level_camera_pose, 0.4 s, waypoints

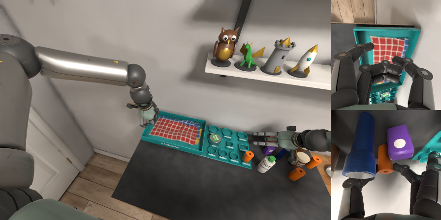R 532 595 407, 5 82 57, -100 -1 10, 27, tips 0 -24 145, 23 89 140, 0 21 146, -23 87 140. L -69 535 489, 10 95 29, 30 -31 90, 0, tips 0 22 137, 23 -32 146, 0 20 110, -23 20 110. Base. Camera 651, 0 69 72, 100 0 0
R633649352505582557400499510027t500500500i500500500m500500500r500500500 L483634372510595529530469590000t500500500i500500500m500500500r500500500 B500500500

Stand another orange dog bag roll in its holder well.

R633641352505582557400499510012t500508498i500495503m500488496r500493504 Lt500501501i500499500r500500501
